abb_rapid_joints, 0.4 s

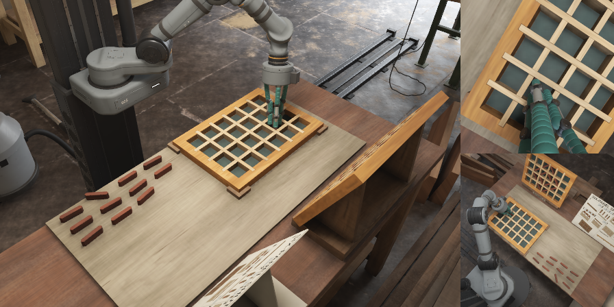R joints -49 8 39 96 -40 55 60, 523 317 50, 22 -22 -95, -28 -95 16, 21. Torso joints 652. Base. Camera 1186 -592 963, -50 52 -69, 72 70 1
MoveAbsJ [-49.4,7.7,38.8,96.4,-39.8,54.5,60.1], vmax, fine, tool0;
g_MoveTo 21.1;
Set_torso [652.2];
Set_base [0.0,0.0,0.0];

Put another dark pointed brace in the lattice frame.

MoveAbsJ [-49.1,7.7,36.7,97.1,-39.7,56.0,58.8], vmax, fine, tool0;
g_MoveTo 20.5;
Set_base [0.0,0.3,0.0];
